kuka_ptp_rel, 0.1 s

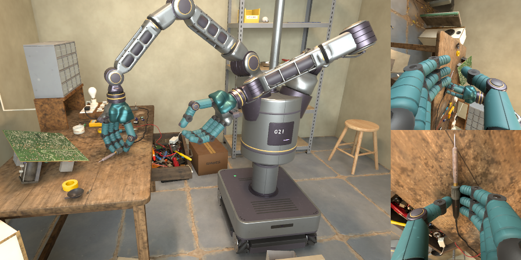R joints 61 30 -13 88 0 43 54, 263 -883 788, 0 0 -100, -58 -82 0, 21, tips 0 -25 231, 37 23 234, 0 24 234, -37 24 234. L joints -12 73 45 111 12 -34 107, 493 -573 952, 29 -87 -40, 12 -38 92, 31, tips 0 31 232, 37 -28 235, 0 -28 235, -37 -28 234. Torso joints 8. Camera 1511 -675 1347, -92 12 -36, 13 99 0

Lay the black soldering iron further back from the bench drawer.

R: PTP_REL {A1 -0.06, A2 -0.07, A3 -0.03, A4 -0.03, A5 -0.02, A6 0.10, A7 0.04}
R: GRIP(22.7)
R: SET_thumb({thumb_x 0.0, thumb_y -1.7, thumb_z 0.0})
R: SET_index({index_x 0.0, index_y 1.7, index_z 0.1})
R: SET_middle({middle_x 0.0, middle_y 1.8, middle_z 0.1})
R: SET_ring({ring_x 0.0, ring_y 1.8, ring_z 0.1})
L: GRIP(30.6)
